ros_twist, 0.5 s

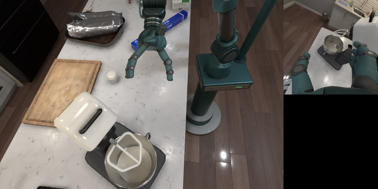R 431 -443 1333, 83 -13 -55, 8 -94 33, 121, tips 0 -71 144, 35 69 147, 12 69 147, -12 69 147, -35 69 147. Camera 781 -426 1790, -51 -8 -85, 1 99 -10

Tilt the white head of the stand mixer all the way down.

twist: {linear: {x: 0.052, y: -0.219, z: 0.035}, angular: {x: -0.30, y: -0.18, z: -0.21}}
gripper: {position: 0.122}
thumb: {thumb_x: 0.000, thumb_y: 0.000, thumb_z: 0.000}
index: {index_x: 0.000, index_y: 0.000, index_z: 0.000}
middle: {middle_x: 0.000, middle_y: 0.000, middle_z: 0.000}
ring: {ring_x: 0.000, ring_y: 0.000, ring_z: 0.000}
little: {little_x: 0.000, little_y: 0.000, little_z: 0.000}
